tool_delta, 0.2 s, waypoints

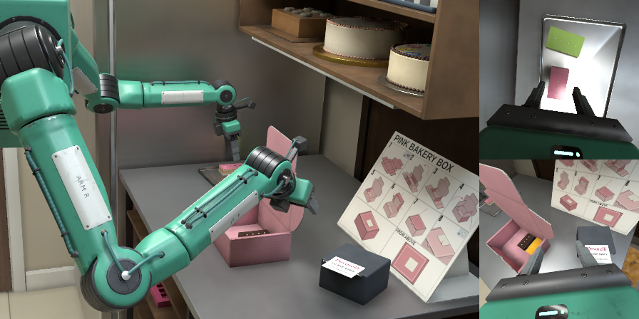R 160 593 1366, 39 64 66, 87 -2 -50, 66. L 16 723 2053, 20 98 7, 33 0 -95, 57. Base. Camera 794, 2 34 94, 100 -5 0

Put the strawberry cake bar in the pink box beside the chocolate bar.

R500500500500500500500 L495500524500500501500 B500500500
